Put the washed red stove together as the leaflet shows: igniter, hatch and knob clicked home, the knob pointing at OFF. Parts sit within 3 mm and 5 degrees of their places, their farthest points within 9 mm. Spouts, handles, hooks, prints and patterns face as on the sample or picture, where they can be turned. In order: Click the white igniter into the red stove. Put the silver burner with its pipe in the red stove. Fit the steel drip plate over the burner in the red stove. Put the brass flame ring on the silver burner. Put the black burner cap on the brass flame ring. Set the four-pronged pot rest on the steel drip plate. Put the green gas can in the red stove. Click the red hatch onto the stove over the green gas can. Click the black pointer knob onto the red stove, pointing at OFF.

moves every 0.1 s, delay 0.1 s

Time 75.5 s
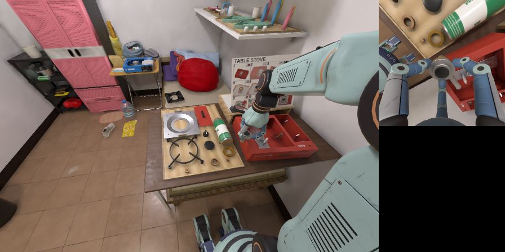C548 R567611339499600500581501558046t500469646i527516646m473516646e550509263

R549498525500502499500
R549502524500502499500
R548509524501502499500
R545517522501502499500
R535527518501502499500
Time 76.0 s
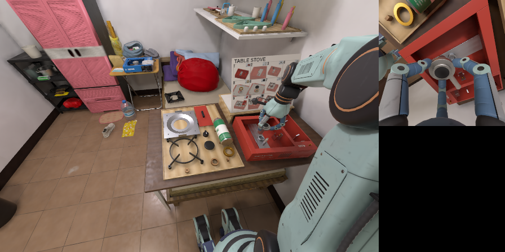C548 R593612352500600500584500555046t500469646i527516646m473516646e559516278

R525534513
R513531507500501499500
R504522502
R500511500
hold
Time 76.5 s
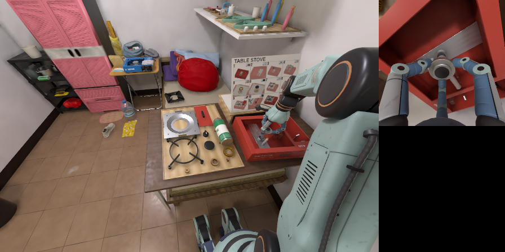C548 R602626356500600500585500553046t500469646i527516646m473516646e566524289

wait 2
R500501500
R500503499
R499505499500501499500
R499505500
R500505500
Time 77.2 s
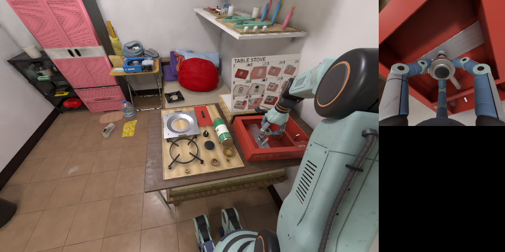C548 R602628356501600500585499553046t500469646i527516646m473516646e566524289

R500506500
R500505500
R500505500
R500505500
R500506500
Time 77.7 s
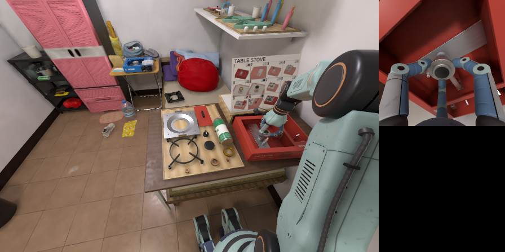C548 R602631356501600500585499552046t500469646i527516646m473516646e567525291

R500506500
R500504500
Rt500531485i463477475m536476475
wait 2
Rt500522491i472483485m527482485
Rt500507498i491495497m509494497
Rt500499500i501500500m499501500
Rt500497500i503502500m498502500
Rt500495500i504502500m496502500
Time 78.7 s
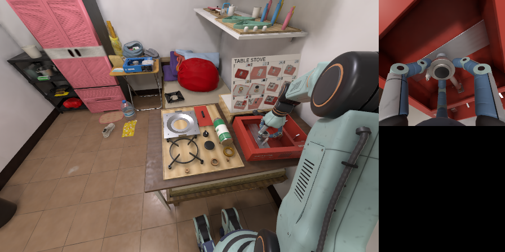C548 R602633356501600500585499552049t500468646i528517646m472517646e567525291

Rt500493500i506503500m494503500
Rt500495500i504502500m495502500
Rm497501500
hold
hold
R500492500t500506500i494497500m506496500
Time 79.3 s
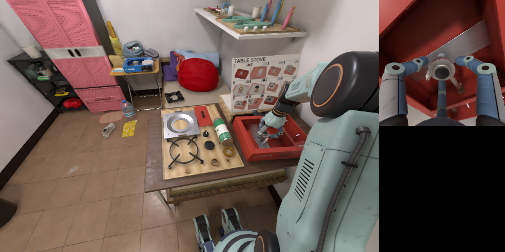C548 R602633356501600500585499552063t500460646i534520646m466520646e567525291

R499485500t500511500i490494500m510494500
R496481501500497500500t500511500i490494500m510494500
R492481503500493500500t500511500i490494500m510494500
R487484506500488500500t500504499i494497498m506496498
R482489508499484500500t500520492i475486487m525485487
